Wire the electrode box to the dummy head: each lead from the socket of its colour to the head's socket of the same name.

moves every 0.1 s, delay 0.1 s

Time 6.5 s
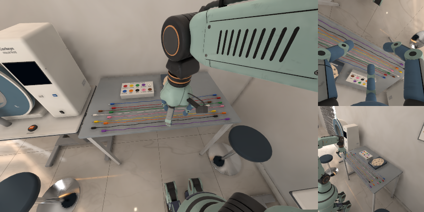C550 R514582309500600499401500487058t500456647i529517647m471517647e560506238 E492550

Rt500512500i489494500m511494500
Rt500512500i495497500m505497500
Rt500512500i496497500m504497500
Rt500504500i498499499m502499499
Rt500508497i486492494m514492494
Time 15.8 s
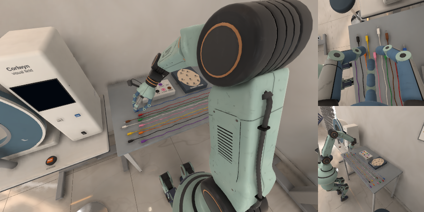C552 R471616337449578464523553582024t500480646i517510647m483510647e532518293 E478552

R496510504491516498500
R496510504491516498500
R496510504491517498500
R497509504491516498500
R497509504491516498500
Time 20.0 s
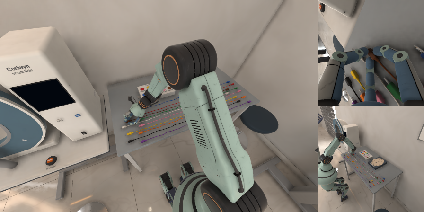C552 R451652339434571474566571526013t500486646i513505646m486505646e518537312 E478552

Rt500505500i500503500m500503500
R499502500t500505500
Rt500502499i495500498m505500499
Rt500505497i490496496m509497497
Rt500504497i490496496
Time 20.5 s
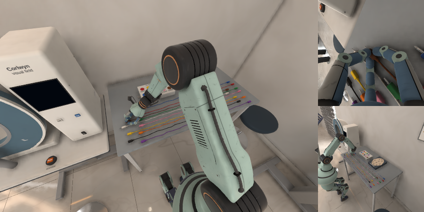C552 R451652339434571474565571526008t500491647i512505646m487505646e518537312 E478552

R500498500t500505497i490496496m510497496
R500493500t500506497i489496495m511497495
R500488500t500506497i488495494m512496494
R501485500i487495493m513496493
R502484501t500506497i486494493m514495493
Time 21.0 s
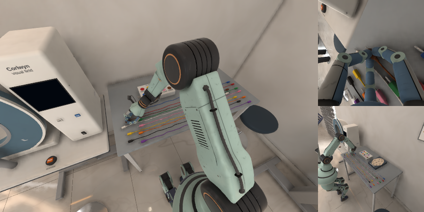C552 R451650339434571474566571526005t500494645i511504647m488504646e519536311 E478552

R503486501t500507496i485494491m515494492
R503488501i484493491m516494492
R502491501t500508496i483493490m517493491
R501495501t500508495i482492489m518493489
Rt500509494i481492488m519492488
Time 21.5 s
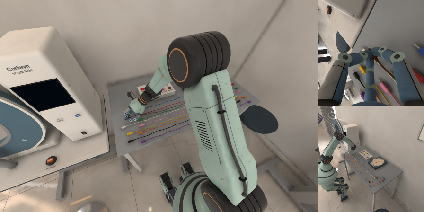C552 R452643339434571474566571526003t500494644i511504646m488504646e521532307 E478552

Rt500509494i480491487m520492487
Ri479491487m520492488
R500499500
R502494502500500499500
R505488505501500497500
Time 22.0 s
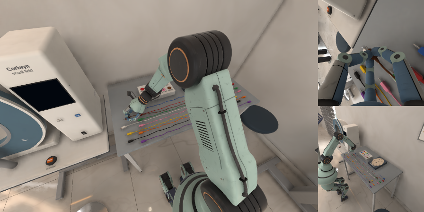C552 R452642339434571474566571526003t500495644i511503646m489503646e522531307 E478552

R509485509503500494500
R513485514504500490500
R518485520505500487500
R521485524506500485500
R524486526507500484500
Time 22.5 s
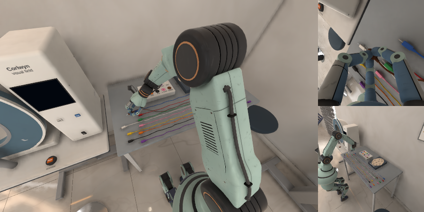C552 R458635346445581478575559530003t500495644i511503646m488503646e525527303 E478552

R525488528507501483500
R526490529507501483500
R526491529507500483500
R526493529507500482500
R527494528507501482500
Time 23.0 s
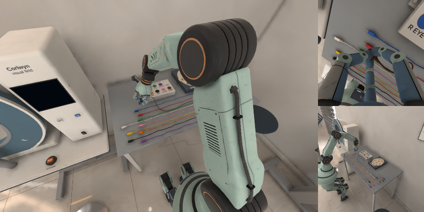C552 R471630360469594489588533535002t500495644i511503646m489503646e526525302 E478552

R526495528507501483500t500508496i478492487m521493488
R526496528507500483500
R527498528507500482500
R527499528507500482500
R526500528507500482500t500506497m522492487
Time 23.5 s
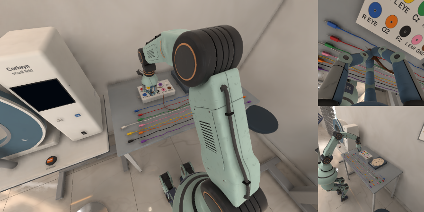C552 R488627378504600503593495536001t500497643i511503646m488503646e524529305 E478552

R526500528507500482500t500505497i478493486
R527502528507500483500
R527504527507500483500m522493486
R526506526507500483500i477494486
R523507524506500484500
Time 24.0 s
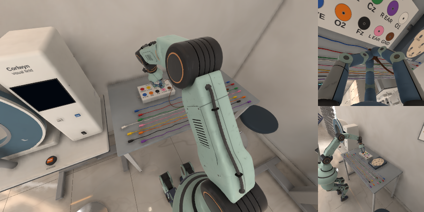C552 R502626392532594515588465533001t500497643i510503646m488503646e520537312 E478552

R521508521505500486500
R518510517505500488500m522494487
R516511514504500491500
R513511511503500493500
R509511508502500496500t500504498i477495487
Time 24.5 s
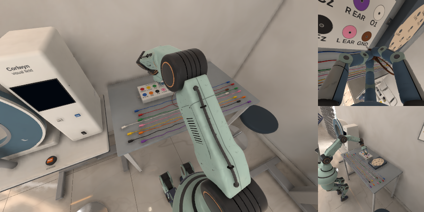C552 R515631405555580524575440528001t500497643i510503646m488503646e518546319 E478552

R505510504
hold
R501502500i477495486
hold
hold
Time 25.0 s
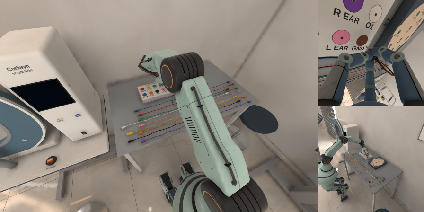C552 R518634407558578526573437527001t500497643i510503646m488503646e518549321 E478552

R498502501
R497504501499500501500m523494486
R498505502498500501500i476495486
R498505502498500501500
R499505501t500503498
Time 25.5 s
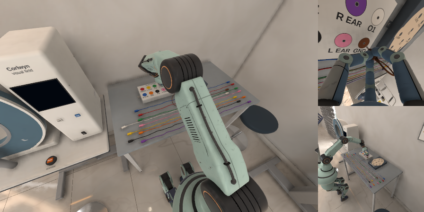C552 R517636408557579524574438528001t500497643i510503646m488503646e517550322 E478552

R500505500
R500506500
R500506500
R500506500t500503499
R500506500
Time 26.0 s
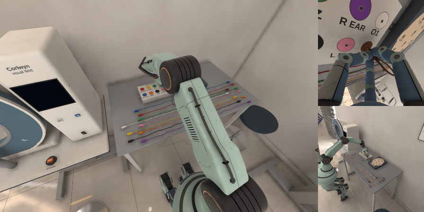C552 R517639408557579524574439528001t500497643i510503646m488503646e517552323 E478552

R500507500
R500508500499500501500t500502499i476495485
R500508500
R501508500
R501508500t500501500m524494486
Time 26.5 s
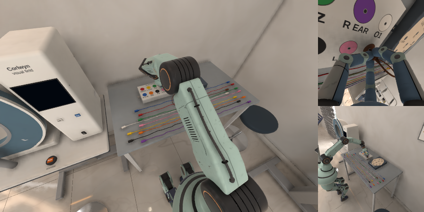C552 R517641408556579524574439528001t500498643i510505646m488505646e517553324 E478552

hold
hold
R502503501i482493490m518493490
R502500501i493498497m507498497
R501498500t500499500i501501500m499501500
R500496500500500500500t500497500i502502500m498502500
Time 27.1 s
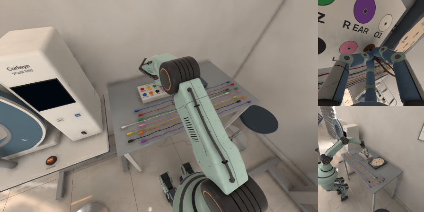C552 R517641408556579523574439528001t500498643i511504646m488505646e517553324 E478552

R500494500t500495500i503503500m497503500
R500493500
R499493500
R499494500t500495501m501500500
R500496500t500493502
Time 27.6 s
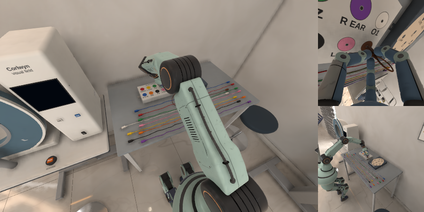C552 R517638408556579523574439529011t500493643i514508647m485508646e517552323 E478552

Rt500493503m501500500
R500500500t500495502
hold
Rt500504501i495498500m504498500
Rt500504500
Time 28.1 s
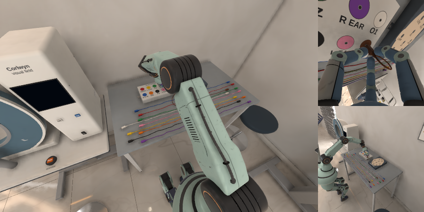C552 R517637408556579523574439529016t500484646i515508647m486508646e517552322 E478552

Rt500505500i495498500m504498500
Rt500505500i495497500m504498500
Ri495497500m504498500
Rt500505500i495497500m505497500
Rt500501499i497498498m502499498
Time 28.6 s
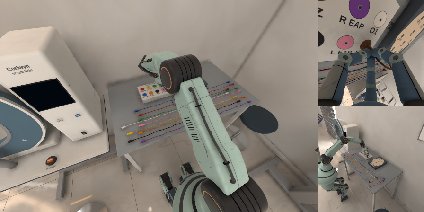C552 R517637408556579523574439528003t500492647i508505648m491505647e517552322 E478552

R500502500t500505497i492496495m507496495
R500505500t500502498i495497496m504498497
R500506500
R500507500
R501509501
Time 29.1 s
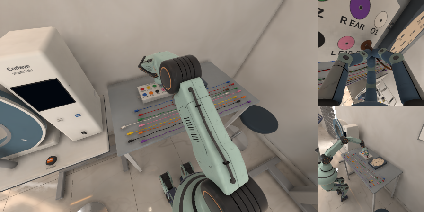C552 R517637408556579524574439528002t500494646i508506647m491506646e517552323 E478552

R501510500t500503498i492494495m507495496
R501511500
R501510501i492494496m507494496
R501511500
R501513501
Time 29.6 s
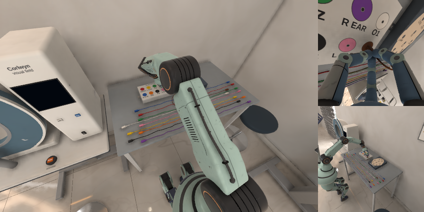C552 R516639408557579524574439528002t500495644i508507647m491507646e516553323 E478552

hold
Rt500501500
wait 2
R503507501
R503502501
R502498501
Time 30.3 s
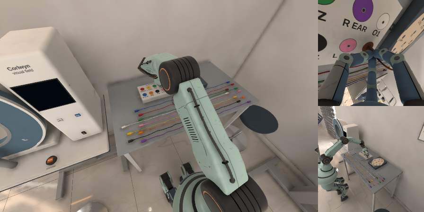C552 R516639408557579524573438528002t500496644i508507647m491508647e516553323 E478552

R501495500t500499501i495495498m505496498
R501495500i496496497
hold
Rt500502499i495497497m504498498
hold
Ri496497498
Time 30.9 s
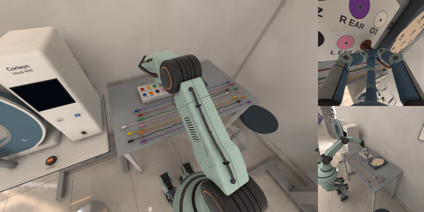C552 R517637408556579523574439529000t500494646i507504647m492504646e517551322 E478552

Rt500498500i499499499m500500499
Rt500491501i506503500m495503500
Rt500487501i510505500m491505501
Ri509505500
hold
Rt500498500i503502500
hold
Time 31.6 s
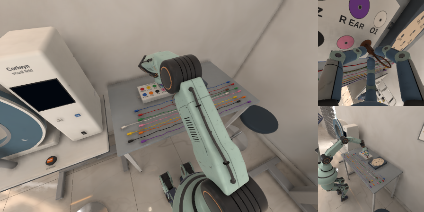C552 R517637408556579523574439528021t500481647i516509646m484509647e517551322 E478552

hold
R500498500
R499496500
R498494500
R496493498
R492491494500500501500
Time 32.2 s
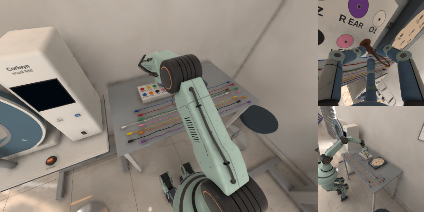C552 R516636408556579523574439528023t500480647i517510646m483510647e517551322 E478552

R488489489499500502500
R486490484497500506500
R486492479496500511500
R486493474494500515500
R487495471493500517500
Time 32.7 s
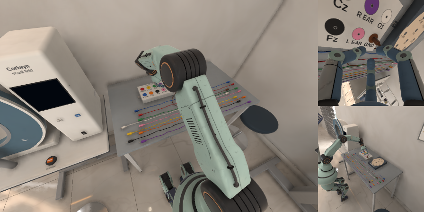C552 R510631401549585521579447531023t500480647i517510646m483510647e518544317 E478552

R487497469493500518500
R488498468493500518500
R488499468492500518500
R488501468492500518500
R489503468492500518500
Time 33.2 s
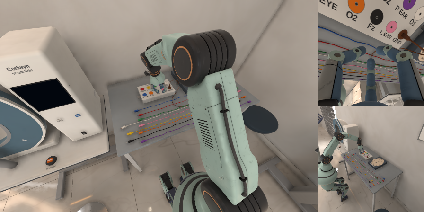C552 R502629384519598509591479536023t500480647i517510646m483510647e525530308 E478552

R490504467492500518500
R490504467493500518500
R490505467493500518500
R490506467492499518500
R491508467492499518500
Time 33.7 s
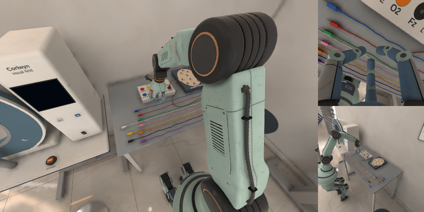C552 R495631365486599496592514536023t500480647i517510646m483510647e531522300 E478552

R491509467492500518500
R491509467492500518500
R491510469493500518500
R491511471493500517500
R492512473493499515500
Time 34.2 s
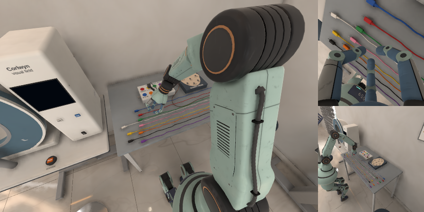C552 R489635347455588483581548532023t500480647i517510646m483510647e535520298 E478552

R493512477494499513500
R494511482496500511500
R495511486497500509500
R496511490497500506500
R497511493498500503500
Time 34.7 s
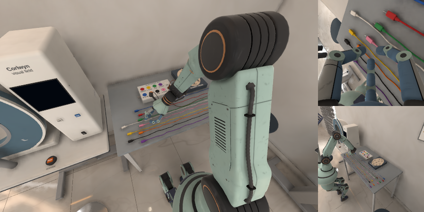C552 R485641335436573475568568527023t500480647i517510646m483510647e536523303 E478552

R498507496
hold
hold
hold
R495501500
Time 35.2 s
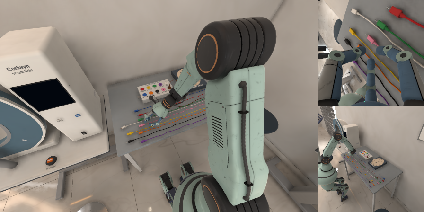C552 R484644333434571474566571526023t500480647i517510646m483510647e535525305 E478552

R490503499500499500500
R485505499
R482506498500499500500
R482508497
R484510497500499500500
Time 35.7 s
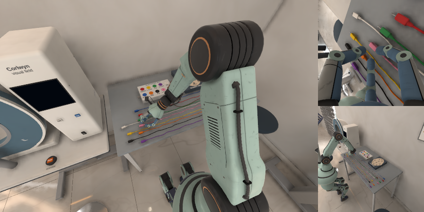C552 R477646333435571473566571527023t500480647i517510646m483510647e532527307 E478552

R491511498
R497511499
R500509500
R500506500
R500504500
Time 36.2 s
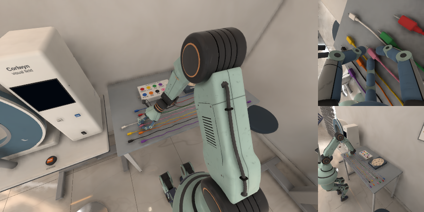C552 R474651332435571472565571527023t500480647i517509646m483508647e529531310 E478552

Rm499503500
hold
Ri501503501m499505500
Rt500505500i497501501m504502501
Ri497500501m504501501
Rt500505500i497500501
Rt500505500i496500501m504500501
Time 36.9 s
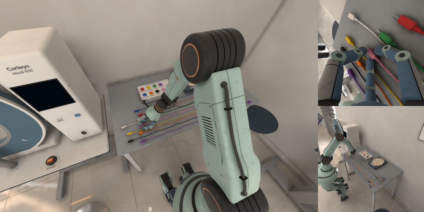C552 R474652332435571473565571527017t500484647i515507646m485506646e529531310 E478552

Rt500505500i496500501m504500501
Rt500505500i495499500m505499500
Rt500505500i500502500m500502500
Rt500505500
Rt500503499i494499498m506499498
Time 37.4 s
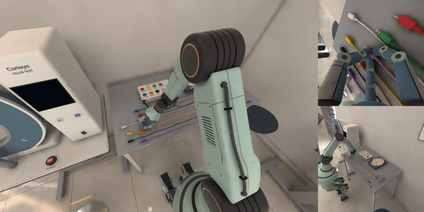C552 R474652332435571473565571527008t500491647i513505647m488505647e529531310 E478552

Rt500507496i487494494m514494494
R500501500t500504497i490496496m510496496
R500497500t500505497i490496495m510496495
R500492500t500506497i489496495m511496495
R500488500t500505497i487495494m513496494
R501486500t500505497i486495493m514495493
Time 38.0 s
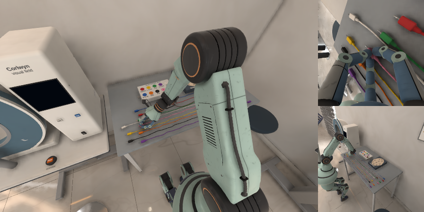C552 R474651332435571472565571527005t500493646i512505647m489504647e529530309 E478552

R502485501t500506497i485494492m515494492
R503485501t500506496i484494491m516494491
R503487501t500507496i483493490m517494490
R502491501i481493489m518493489
R501495501t500507496i480493488m520493488
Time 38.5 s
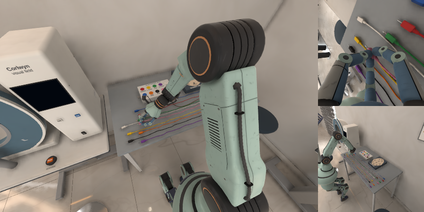C552 R475643332435571473565570527003t500495645i512504647m489504647e531526305 E478552

Rt500508496i479492488m520492488
Rt500509495i478492487m522492487
Ri478492486m522492486
R500499500
R501494502501500499500
R502489505501500497500i478493487
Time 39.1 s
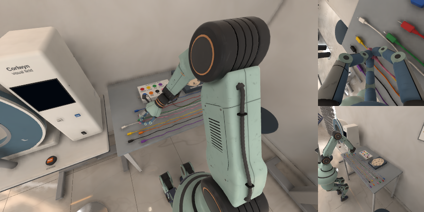C552 R475641333435571472565570528003t500495644i511504646m489504646e532525304 E478552

R503486509502501493500
R504485514503501490500
R506485520504501487500
R508486525505501485500t500508496m523493486
R509487528505501484500
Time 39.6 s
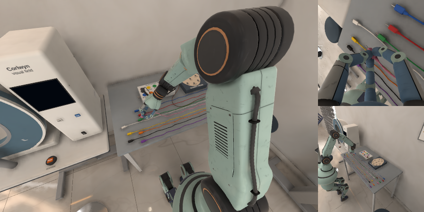C552 R478635339446581477575559530003t500495644i511504646m489504646e533521298 E478552

R510488529506501483500
R510490530506502482500
R510491531506502482500
R511493531506502482500t500507496i477494487m523494487
R511494530506501482500
